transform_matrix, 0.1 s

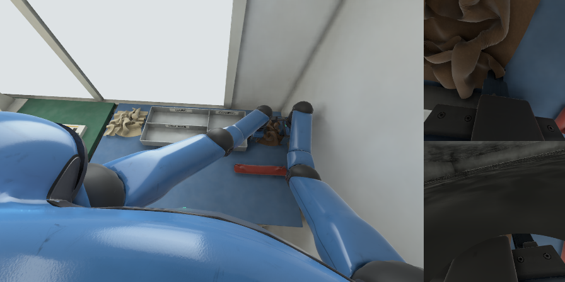R 652 -215 48, 0 0 -100, -98 -21 0, 50. L 617 -65 14, 0 0 -100, -97 -23 0, 3. Base. Camera 94 20 791, 49 15 -86, 29 -96 0
right matrix: 0.214 -0.977 0.004 0.652 -0.977 -0.214 -0.005 -0.215 0.006 -0.003 -1.000 0.048; gripper: 0.050
left matrix: 0.228 -0.974 0.005 0.617 -0.974 -0.228 -0.003 -0.065 0.004 -0.004 -1.000 0.014; gripper: 0.003
base: 0.000 0.000 0.000

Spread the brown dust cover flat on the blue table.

right matrix: 0.215 -0.977 0.002 0.652 -0.977 -0.215 -0.004 -0.215 0.005 -0.002 -1.000 0.047
left matrix: 0.227 -0.974 0.003 0.616 -0.974 -0.227 -0.003 -0.064 0.003 -0.002 -1.000 0.009; gripper: 0.001
